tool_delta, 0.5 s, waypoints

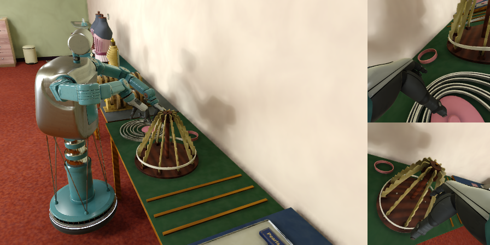R -213 680 1416, -4 99 15, 97 8 -22, 71, tips 16 -12 123, 15 104 124, 6 43 74. L -132 884 1807, -6 94 -34, -98 0 18, 72, tips 16 12 123, 15 -106 124, 6 -43 75. Base. Camera 950, 2 44 90, 100 -4 0

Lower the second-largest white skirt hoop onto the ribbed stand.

R606421637494514502501t500500500i501501500m500501500 L417565472498500505499t500500500i500501501m500500500 B500500500
